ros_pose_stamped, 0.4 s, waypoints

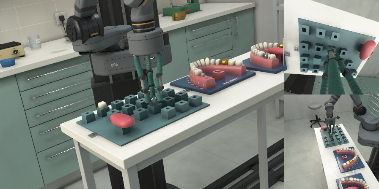R 433 65 25, 0 -1 -100, 100 -10 0, 26. Base. Camera 1458 -62 390, -94 9 -32, 14 98 -14
pose: {position: {x: 0.4334, y: 0.0655, z: 0.0253}, orientation: {x: 0.740, y: 0.672, z: -0.002, w: 0.001}}
gripper: {position: 0.0259}
base: {forward: 0.0000, left: 0.0000, turn_left: 0.000}

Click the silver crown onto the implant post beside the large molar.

pose: {position: {x: 0.4265, y: 0.0744, z: 0.0807}, orientation: {x: 0.667, y: 0.745, z: -0.006, w: 0.000}}
gripper: {position: 0.0212}
